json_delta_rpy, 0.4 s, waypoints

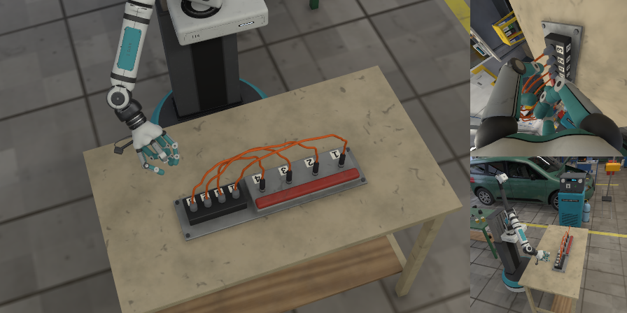R 652 -263 973, 66 34 -67, -53 84 -10, 35, tips 0 -27 147, -20 7 93, 15 20 147, -15 20 147, -26 -9 108. Base. Camera 1724 -279 2618, -53 11 -84, 28 96 -4

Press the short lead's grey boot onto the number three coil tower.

{"arm": {"position": {"x": -17.3, "y": -9.6, "z": 14.0}, "rotation": {"roll": -1.3, "pitch": 2.7, "yaw": 0.1}, "thumb": {"thumb_x": 0.0, "thumb_y": -0.4, "thumb_z": -0.2}, "index": {"index_x": 0.0, "index_y": 0.0, "index_z": -0.3}, "middle": {"middle_x": 0.0, "middle_y": 0.1, "middle_z": -0.1}, "ring": {"ring_x": -0.7, "ring_y": -0.1, "ring_z": -0.6}, "little": {"little_x": -0.1, "little_y": 0.0, "little_z": 0.2}}}
